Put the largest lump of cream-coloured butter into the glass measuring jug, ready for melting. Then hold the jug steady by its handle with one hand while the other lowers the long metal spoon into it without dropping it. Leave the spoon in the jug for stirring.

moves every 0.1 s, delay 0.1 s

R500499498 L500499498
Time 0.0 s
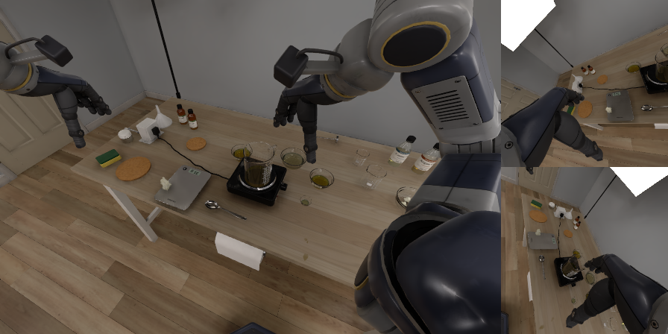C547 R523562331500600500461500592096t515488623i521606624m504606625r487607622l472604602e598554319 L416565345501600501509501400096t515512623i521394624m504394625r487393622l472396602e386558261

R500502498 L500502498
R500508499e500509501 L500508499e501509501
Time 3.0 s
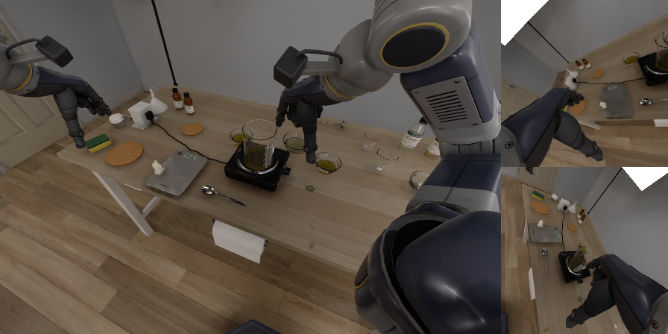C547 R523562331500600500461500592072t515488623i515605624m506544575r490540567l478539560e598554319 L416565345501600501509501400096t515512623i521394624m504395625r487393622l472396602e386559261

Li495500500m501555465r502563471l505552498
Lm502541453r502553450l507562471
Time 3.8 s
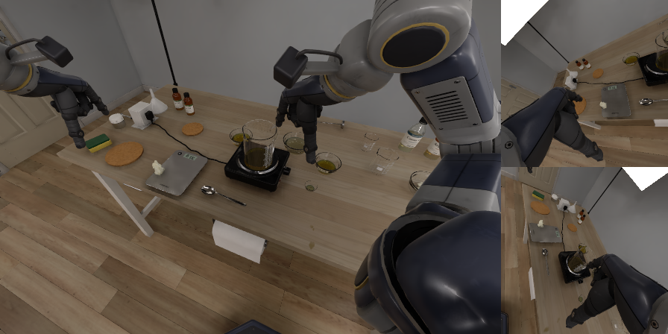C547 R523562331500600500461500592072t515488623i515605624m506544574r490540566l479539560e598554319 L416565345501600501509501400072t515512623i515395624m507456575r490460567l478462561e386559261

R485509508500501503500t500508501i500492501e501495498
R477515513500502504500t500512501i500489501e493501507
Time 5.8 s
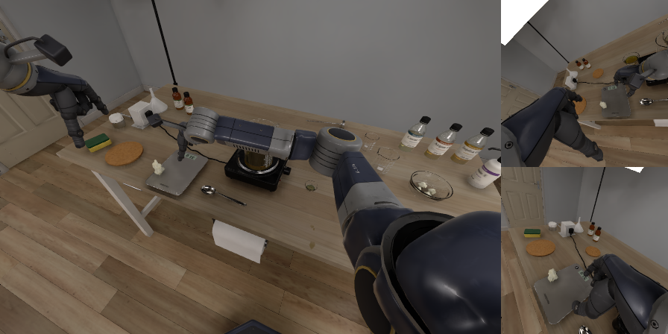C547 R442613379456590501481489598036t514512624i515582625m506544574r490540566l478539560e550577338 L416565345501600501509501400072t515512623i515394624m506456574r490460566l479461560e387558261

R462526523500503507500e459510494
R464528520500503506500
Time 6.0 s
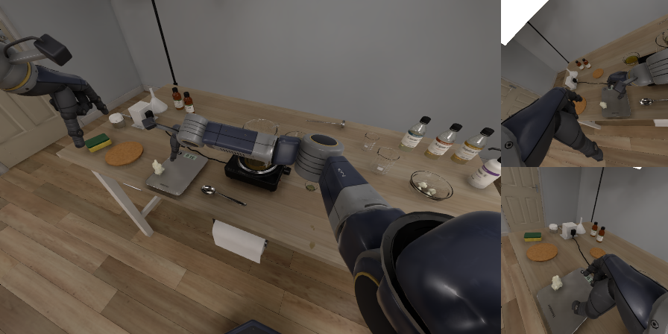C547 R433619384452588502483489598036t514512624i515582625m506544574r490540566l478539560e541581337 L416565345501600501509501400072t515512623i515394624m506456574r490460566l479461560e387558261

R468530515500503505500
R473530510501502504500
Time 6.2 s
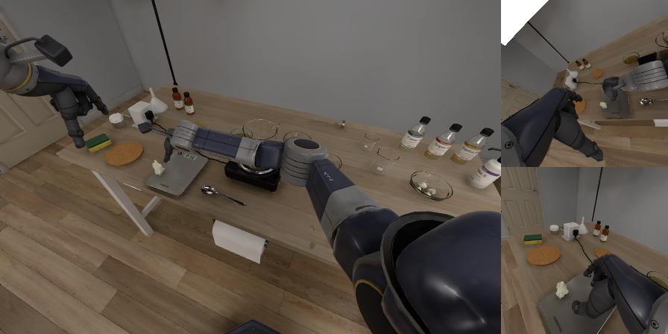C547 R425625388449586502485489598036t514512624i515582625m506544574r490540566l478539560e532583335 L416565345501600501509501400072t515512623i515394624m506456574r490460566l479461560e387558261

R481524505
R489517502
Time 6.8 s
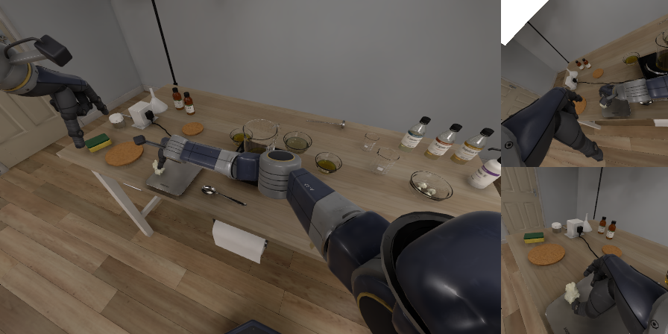C547 R416636391446584504487487598036t514512624i515582625m506544574r490540566l478539560e519587329 L417565345501600501509501400072t515512623i515394624m506456574r490460566l479461560e387559261

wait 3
R502498498
hold
hold
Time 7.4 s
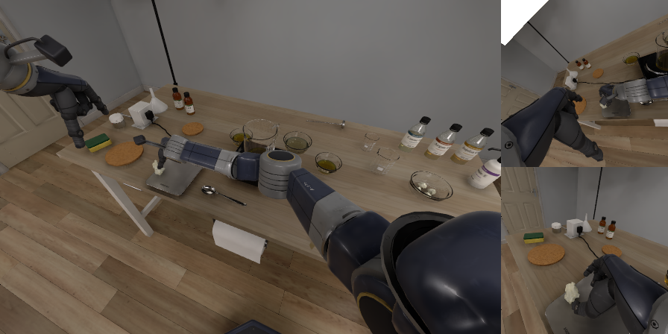C547 R417635390446584504487487598036t514512624i515582625m506544574r490540566l478539560e519587329 L416565345501600501509501400072t515512623i515394624m506456574r490460566l479461560e387559261

hold
R498503499t501505500i500495500
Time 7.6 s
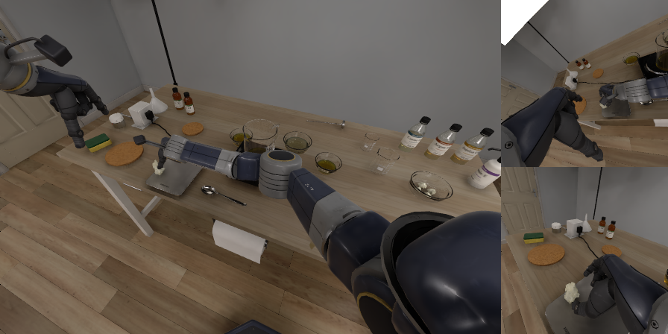C547 R417635390446584504487487598036t514512624i515582625m506544574r490540566l478539560e519587329 L416565345501600501509501400072t515512623i515394624m506456574r490460566l479461560e387559261

R495509498t501506500
R492514497i500495500
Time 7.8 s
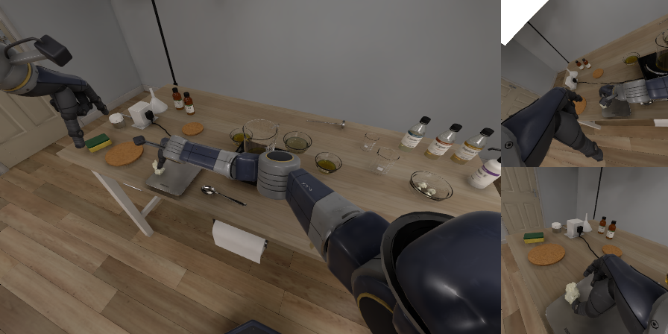C547 R416637391446584504487487598033t515514624i515580626m506544574r490540566l478539560e518587329 L416565345501600501509501400072t515512623i515394624m506456574r490460566l479461560e387559261

R490516498t500504500i500495500
R491515498499500501500t500503500i500495500
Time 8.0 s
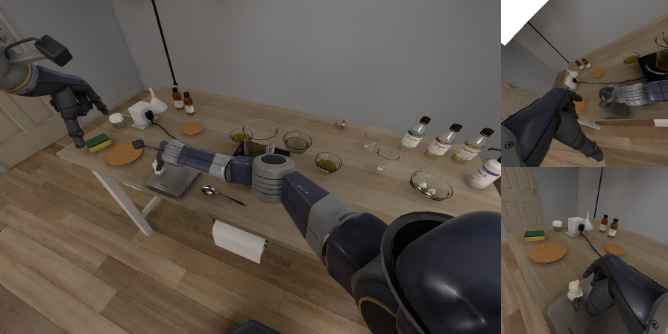C547 R413640390446584504487488598028t515517624i515577626m506544574r490540566l478539560e515588327 L416565345501600501509501400072t515512623i515394624m506456574r490460566l479461560e387559261

R494511497t500503500i500495500
R498505498t500503500i500494500 L502499499
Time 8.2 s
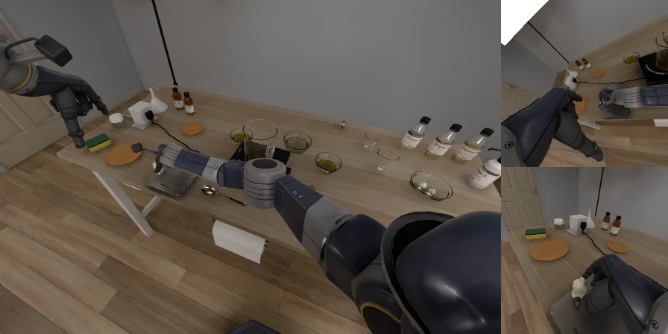C547 R411644390446584503487488598025t515519624i515574626m506544574r490540566l478539560e511588324 L417565345501600501509501400072t515512623i515394624m506456574r490460566l479461560e387559261

Rt500503500i500495500
Rt500504500i500497500
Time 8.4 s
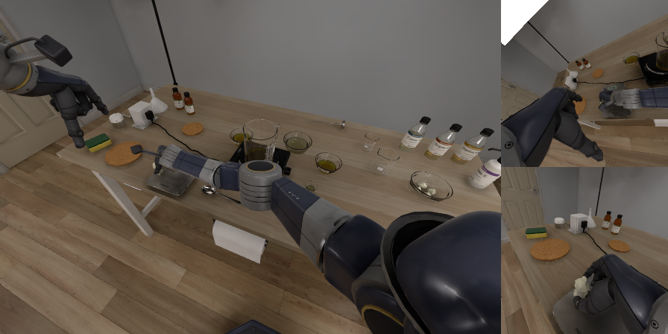C547 R410645390446584503487488598021t515521624i515571626m506544574r490540566l478539560e509589323 L417565345501600501509501400072t515512623i515394624m506456574r490460566l479461560e387559261

Ri500501500
Rt500504500
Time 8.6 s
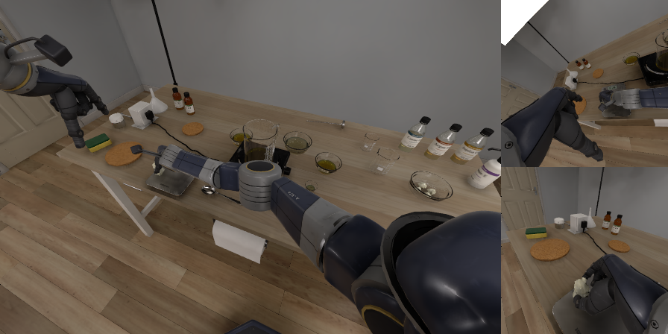C547 R410645390446584503487488598019t516523624i515569626m506544574r490540566l478539560e508589322 L417565345501600501509501400072t515512623i515394624m506456574r490460566l479461560e387558261

Rt500504500
Rt499504500
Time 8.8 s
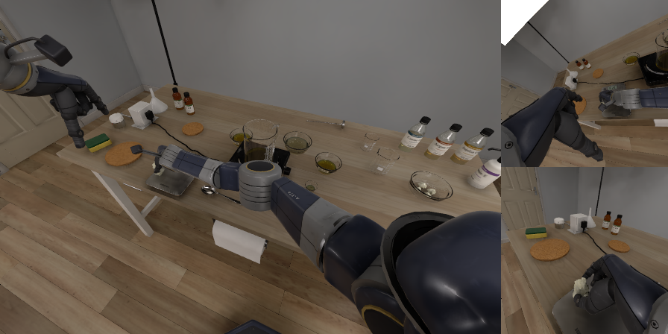C547 R410645390446584503487488598017t516525624i515571626m506544574r490540566l478539560e508589322 L417565345501600501509501400072t515512623i515394624m506456574r490460566l479461560e387558261

Rt499504500
Rt500504500
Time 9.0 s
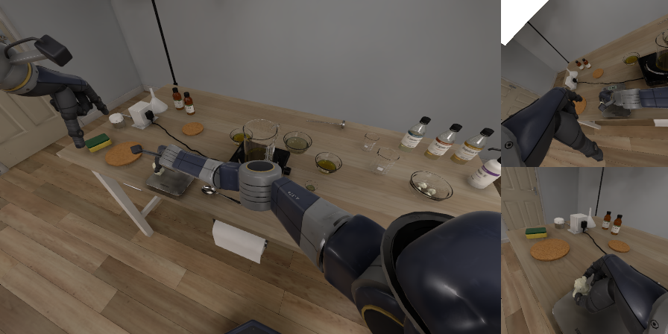C547 R410645390446584503487488598015t515527624i515571626m506544574r490540566l478539560e508589322 L417565345501600501509501400072t515512623i515394624m506456574r490460566l479461560e387558261

Rt500504500
Rt500499500i500498500
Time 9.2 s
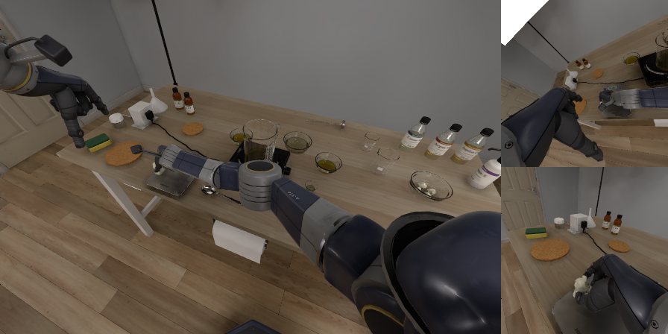C547 R410645390446584503487488598013t515529624i515571626m506544574r490540566l478539560e508589322 L417565345501600501509501400072t515512623i515394624m506456574r490460566l479461560e387558261

Rt500502499i500493499m500500499r500500499l501500499
Rt501507498i501489498m500500497r500500497l501500497
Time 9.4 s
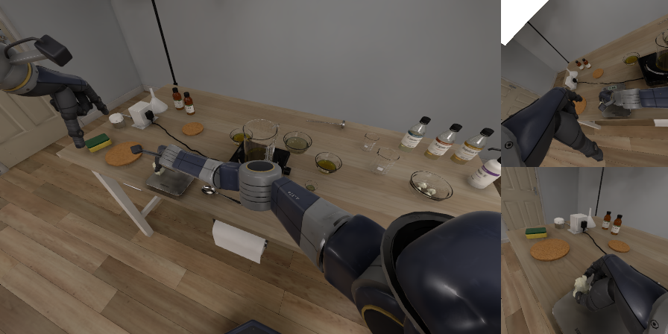C547 R410645390446584503487488598014t515529624i515571626m506544574r490540566l478539560e508589322 L417565345501600501509501400072t515512623i515394624m506456574r490460566l479461560e387558261

Rt501507498i501493498
Rt500508499i500494499m500500497r500500497
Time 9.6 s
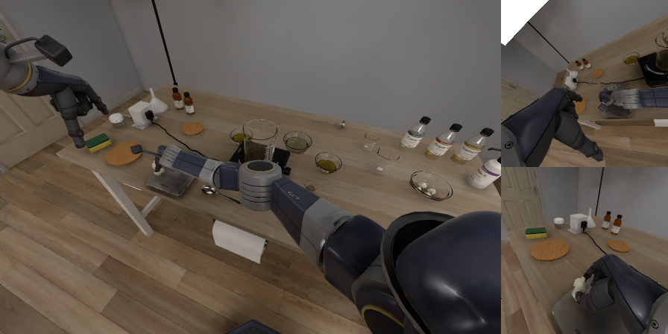C547 R410645390446584503487488598011t515530624i516567625m506544572r490540564l479539558e508589323 L417565345501600501509501400072t515512623i515394624m506456574r490460566l479461560e387558261

Rt500508498m500500497r500500497l500500498
Rm500500497l500500498
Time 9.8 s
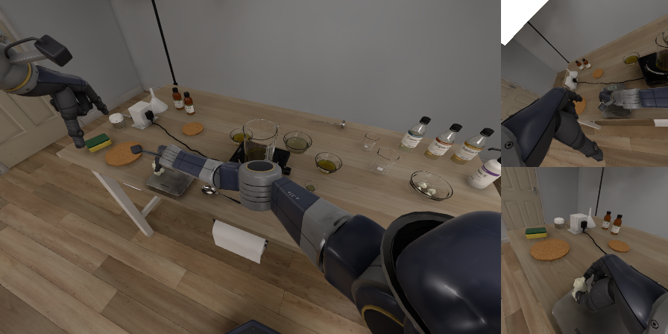C547 R410645390446584503487488598010t515531624i515568625m506544571r490540563l479539557e508589322 L417565345501600501509501400072t515512623i515394624m506456574r490460566l479461560e387559261

Ri501493498m500500497r500500497l500500498
Ri501492498m500500497r500500497l501501498
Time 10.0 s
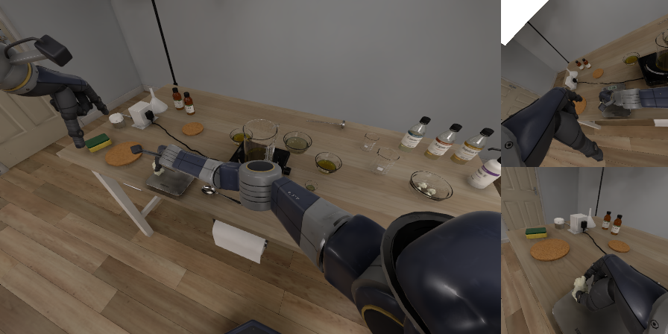C547 R410645390446584503487488598010t515531624i515568626m506544569r490540561l479540555e508589323 L417565345501600501509501400072t515512623i515394624m506456574r490460566l479461560e387558261

Rm500500497l501501498
R503499497m500500497r500501498l500501498
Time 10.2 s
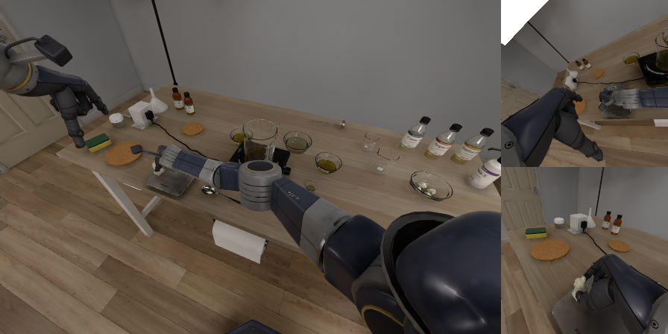C547 R410645390446584503487488598010t515531624i515568625m506544567r490540559l479540554e508589322 L417565345501600501509501400072t515512623i515394624m506456574r490460566l479461560e387559261

Rm500500497r500501498l500501498
hold
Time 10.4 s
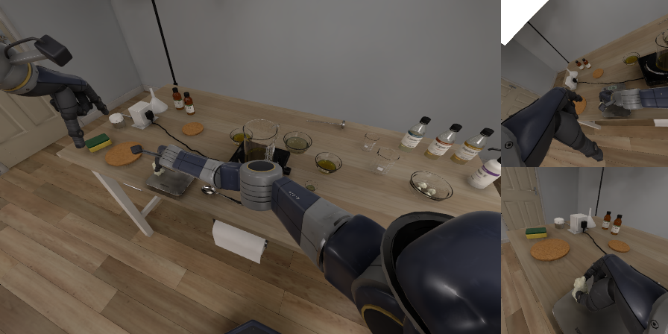C547 R411645390446584503487488598010t515531624i515568625m506544565r490540558l479541553e509589323 L417565345501600501509501400072t515512623i515394624m506456574r490460566l479461560e387559261

Rm500501498r500501499l500501499
hold
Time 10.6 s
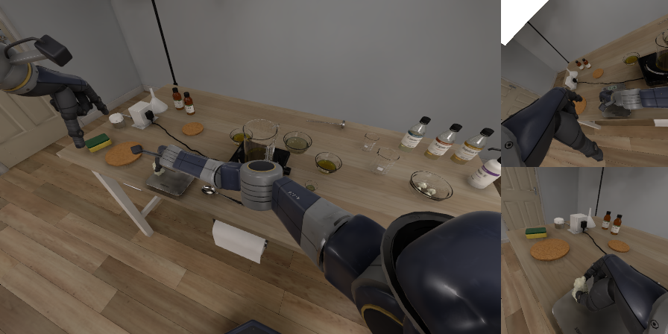C547 R411645390446584503487488598010t515531624i515568625m506544563r490541557l479541552e509589323 L417565345501600501509501400072t515512623i515394624m506456574r490460566l479461560e387559261

hold
R502493498500500499500r499501499l500500499
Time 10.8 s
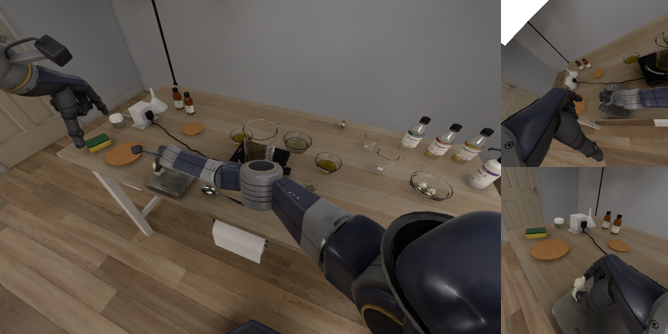C547 R411645390446584503487488598010t515531624i515568625m506545562r490541557l478542551e509589323 L417565345501600501509501400072t515512623i515394624m506456574r490460566l479461560e387558261

R503485498500500498500
R505475498499500497500
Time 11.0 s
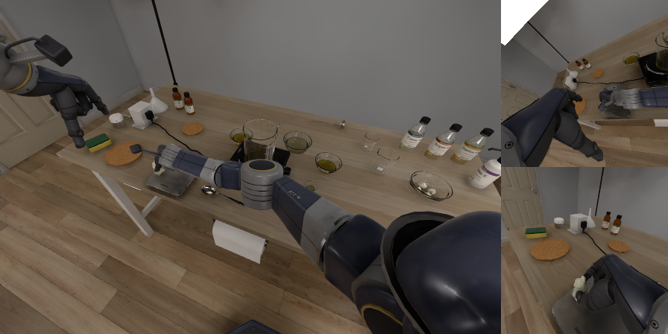C547 R411643390447585503487489598010t515531624i515568625m506545562r490542556l478542551e509588323 L417565345501600501509501400072t515512623i515394624m506456574r490460566l479461560e387559261

R509467499499500496500e510483512
R517462498498500495500
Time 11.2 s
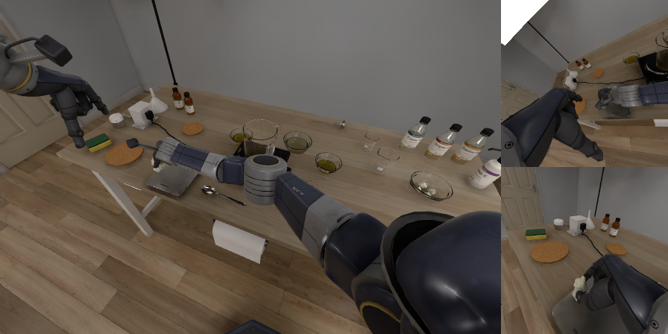C547 R412637390449586502487490599010t515531624i515568625m506545562r490542556l478542551e511586325 L417565345501600501509501400072t515512623i515394624m506456574r490460566l479461560e387559261

R525460498497500494500
R532461498497500493500
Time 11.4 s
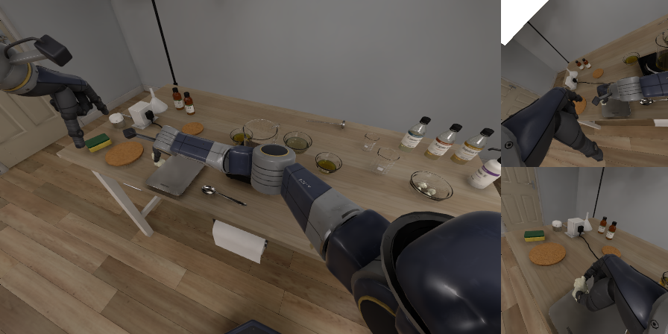C547 R416629390453588501487492599010t515531624i515568625m506545562r490542556l478542551e515582329 L417565345501600501509501400072t515512623i515394624m506456574r490460566l479461560e387558261

R537463499498499493500
R540463499497499493500e529481513
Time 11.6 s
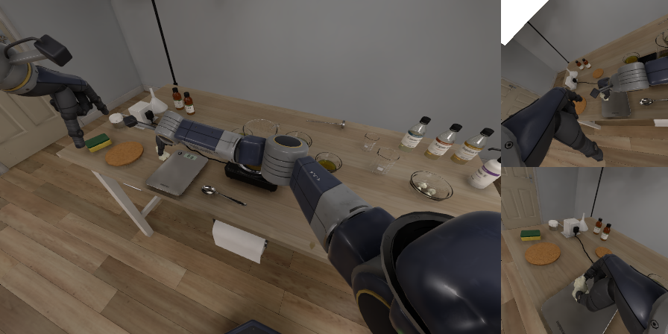C547 R423620389458591500486494599010t515531624i515568625m506545562r490542556l478542551e521579332 L417565344501600501509501400072t515512623i515394624m506456574r490460566l479461560e387558261

R540463498497500493500
R539463498497500493500
